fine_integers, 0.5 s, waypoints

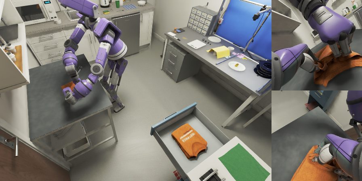R 405 221 41, 1 -39 -92, -2 92 -39, 1, tips 15 32 125, 21 48 125, 4 50 126, -13 47 122. L 513 218 41, 0 -48 -88, -2 88 -48, 0, tips 15 -37 125, 22 -52 126, 3 -52 127, -13 -47 122. Base. Camera 536 1196 973, -41 -52 -75, -79 61 0
40512,22068,4092,-279,30717,-6275,145,1484,3246,12530,2146,4793,12489,446,4988,12556,-1275,4738,12216,51293,21826,4090,-269,30427,-7812,0,1461,-3704,12482,2212,-5247,12632,277,-5153,12725,-1253,-4726,12200,0,0,0

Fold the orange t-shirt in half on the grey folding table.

40461,22870,4027,-308,31282,-2800,4872,1493,1432,12416,2067,7824,12496,390,7670,12511,-1211,7571,12163,51329,22825,4095,-234,31099,-4194,4866,1511,-1420,12423,2078,-7826,12505,387,-7750,12478,-1267,-7572,12162,-6,-1,0
